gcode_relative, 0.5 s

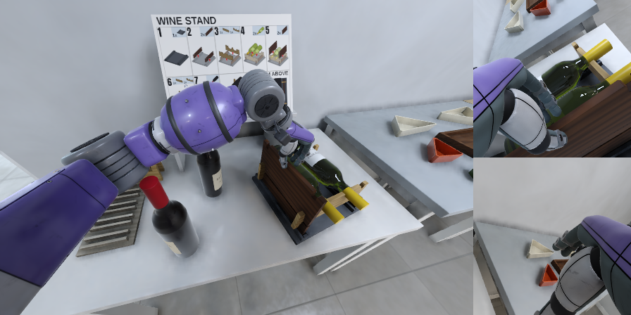R 387 -441 395, 32 -22 -92, 76 -52 39, 96, tips 15 -12 123, 21 106 124, 4 106 125, -13 107 122. L 476 -147 211, 2 -2 -100, -37 93 -2, 20, tips 15 -28 125, 21 -63 126, 3 -63 126, -13 -63 122. Base. Head 0 43. Camera 171 0 514, 73 0 -68, 0 -100 0

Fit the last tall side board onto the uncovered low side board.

T2 G91 G1 X-14.3 Y71.6 Z43.8 A-2.1 B-1.3 C7.0 S27.2
T2 M100 (thumb) -0.1 2.3 0.0
T2 M100 (index) 0.0 -2.9 0.0
T2 M100 (middle) 0.5 -3.1 0.0
T2 M100 (ring) 0.0 -3.7 0.1
